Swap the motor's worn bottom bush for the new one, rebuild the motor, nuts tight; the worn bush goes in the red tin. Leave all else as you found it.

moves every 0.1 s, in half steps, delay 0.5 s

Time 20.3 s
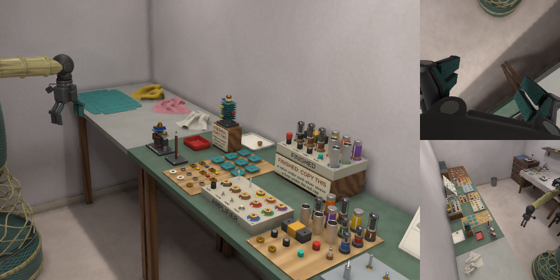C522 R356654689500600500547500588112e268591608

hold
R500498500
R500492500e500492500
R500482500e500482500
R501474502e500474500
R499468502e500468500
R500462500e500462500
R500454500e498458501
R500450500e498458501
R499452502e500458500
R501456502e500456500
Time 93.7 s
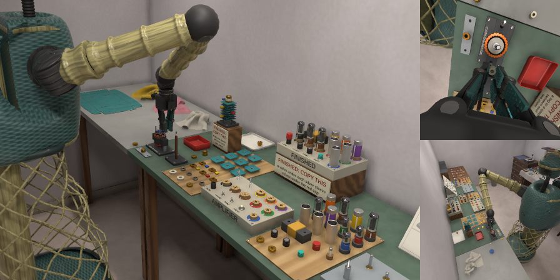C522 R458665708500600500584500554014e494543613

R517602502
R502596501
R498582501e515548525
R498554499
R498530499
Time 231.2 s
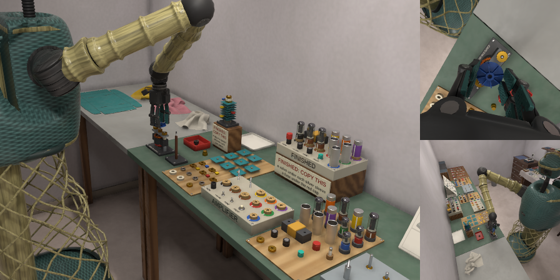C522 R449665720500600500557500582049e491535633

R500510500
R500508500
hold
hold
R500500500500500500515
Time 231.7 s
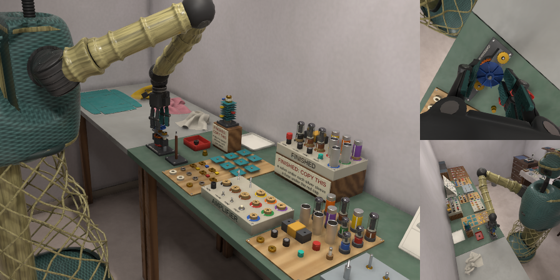C522 R449668720500600500557500582049e491536635

hold
hold
R498500501
R499496502
R501484502
R502468499
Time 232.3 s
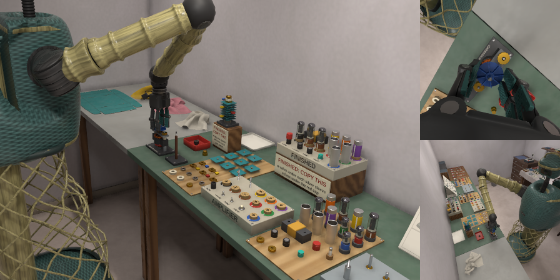C522 R449669720500600500557500582049e491537635

R508442498
R523434494500504500500
R554454486500512500500
R583486478500520500472
R599508476500522500500
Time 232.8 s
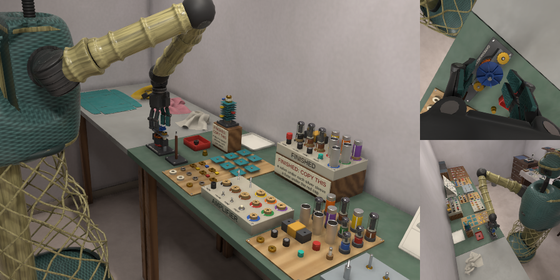C522 R449668720500600500557500582065e491537635

R601520474500522500500
R599522474500522500500
R599522474499522498500
R601524474499522498500
R595532475499520498500
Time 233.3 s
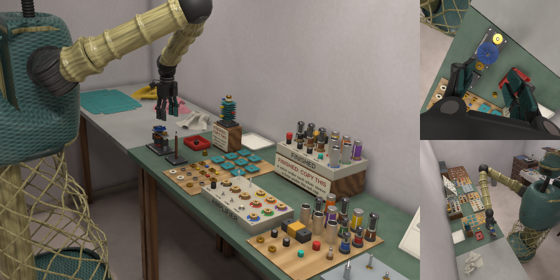C522 R460656717500600500564500577061e489532621

R576556480499516498500
R551576489499510498500
R524586496
R504580499
R496558501
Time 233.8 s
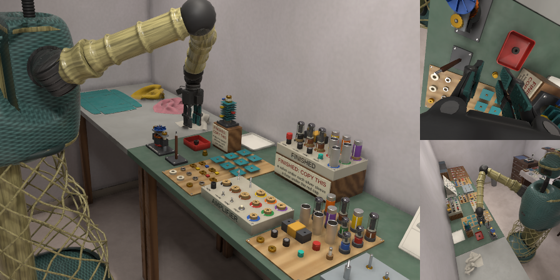C522 R488662710499600500579500562037e492539608

R496532501
R498514501
hold
hold
hold
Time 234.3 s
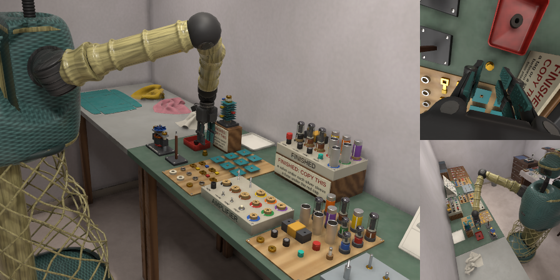C522 R501681707499600500584500555037e496550611

hold
R498506501
R498514501
R501526502
R501534502
R498530501
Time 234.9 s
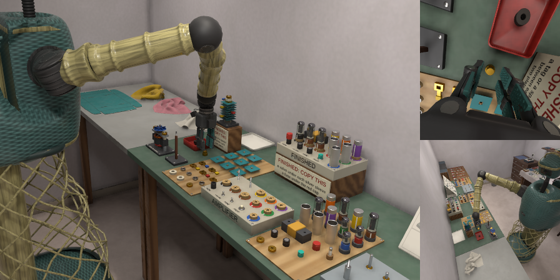C522 R501686707500600500583500555037e497553613

R498520501
R498508501500500500500
R498504501
hold
R500500500500500500471
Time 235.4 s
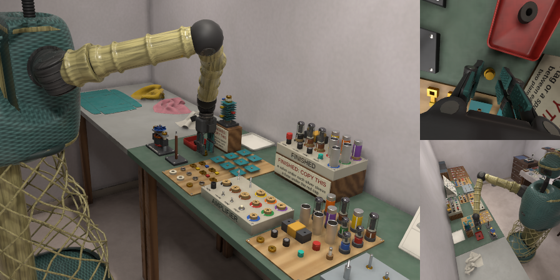C522 R501691707500600500583500555037e498555616

hold
hold
hold
hold
hold
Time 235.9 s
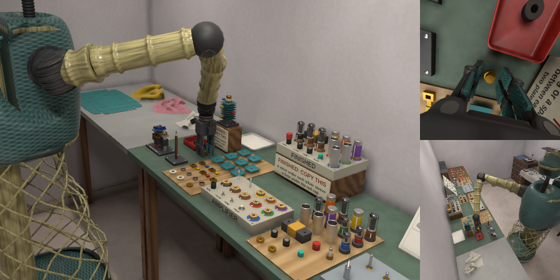C522 R501694707500600500584500555037e499557617

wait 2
R498486501
R498470501
R498442501
R495420503
R471412509
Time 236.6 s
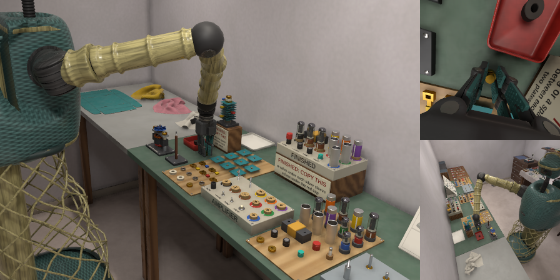C522 R501694707500600500584500555019e499557617

R444420515
R419440521
R403458525
R399468526
R397470527
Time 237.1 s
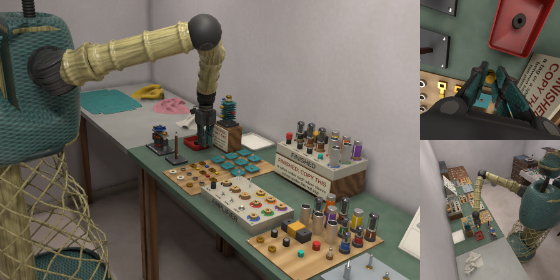C522 R499680707500600501584500555019e497551612

R397470527e491474544
R399470526
R405476525
R417482522
R448500514
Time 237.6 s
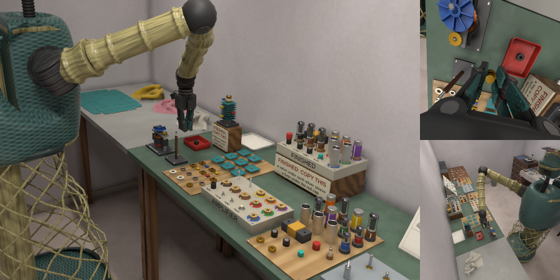C522 R478667713501600500584499555019e492538617

R477516506
R494516502
hold
hold
hold
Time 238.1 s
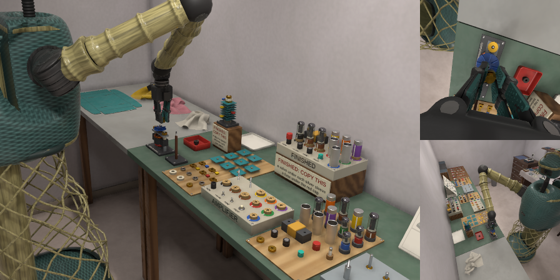C522 R451660719501600500583499555019e489531630

hold
hold
R500504500
R500506500
R500506500
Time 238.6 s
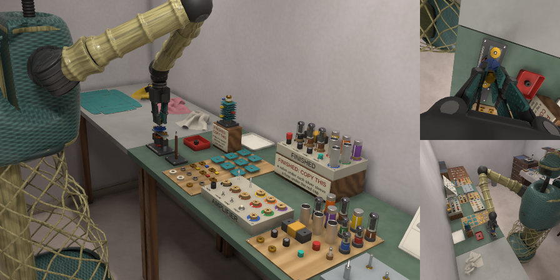C522 R449663720500600500584500555019e489532633

R500506500
R498506501
R498508501
R500510500
R501508502
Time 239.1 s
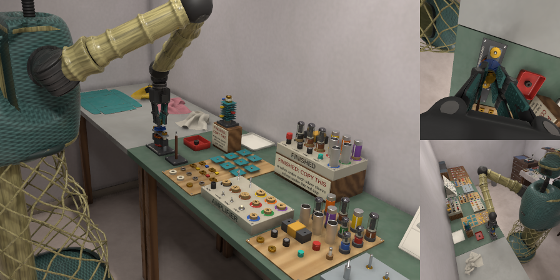C522 R449664720500600500583500555019e489532634

R501504502
hold
hold
R500502500
R500506500
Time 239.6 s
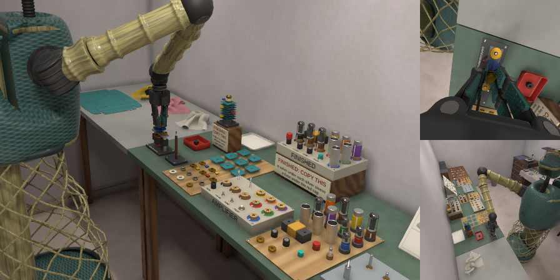C522 R449666720500600500584500555019e490533635

R500510500
R500512500
R500516500
R500518500
hold
R500516500
R500512500
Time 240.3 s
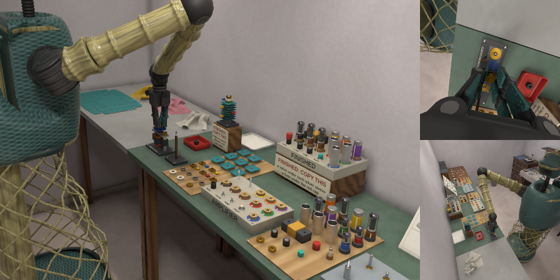C522 R449667720500600500583500555019e490534636

R500506500
R500500500
R500494500
hold
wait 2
R498500501
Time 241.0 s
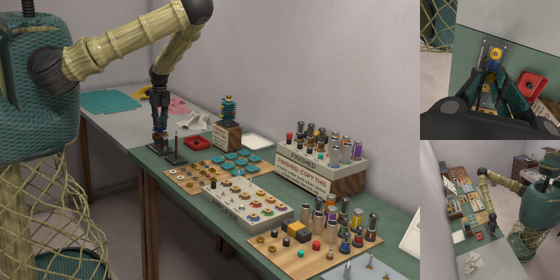C522 R449667720500600500584500555019e490534636

R500502500
hold
R500498500500500500513
hold
hold
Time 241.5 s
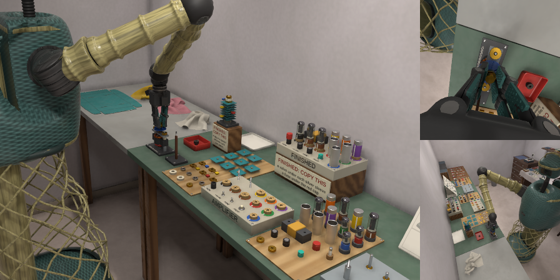C522 R449667720500600500584500555019e490534635

R498500501
R498500501
R500490500
R500474500
R495452497
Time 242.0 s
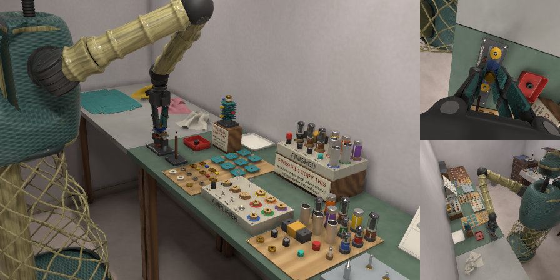C522 R449667720500600500583500555032e490534635

R488432495500500500540
R483424492498500501540
R481428490498500501540
R485448491500500500540
R490468494500500500533
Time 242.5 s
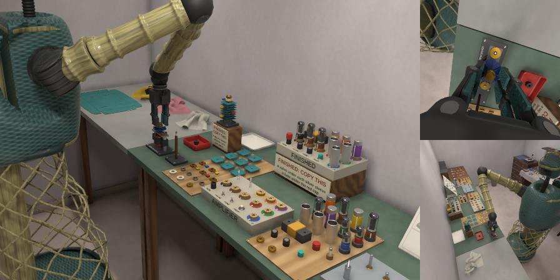C522 R449665720500600500583500555032e489532634

R496486499
hold
hold
hold
hold
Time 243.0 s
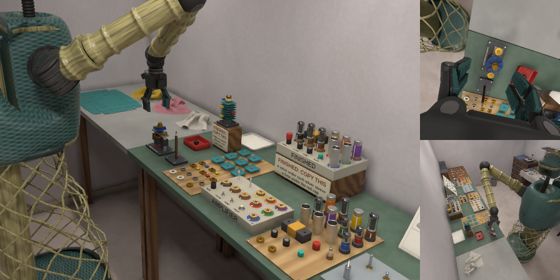C522 R445646717500600500584500555090e484522625

hold
hold
hold
hold
hold
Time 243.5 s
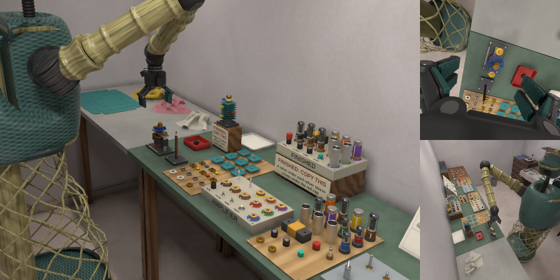C522 R445644717500600500584500555112e484521624

hold
hold
hold
hold
hold
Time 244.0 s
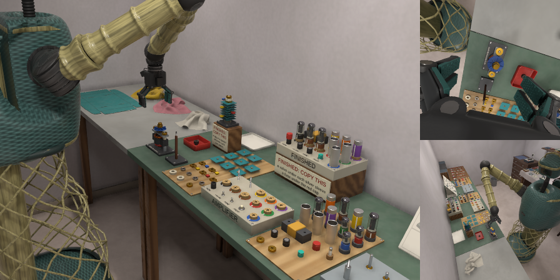C522 R445644717500600500584500555112e484521624

done
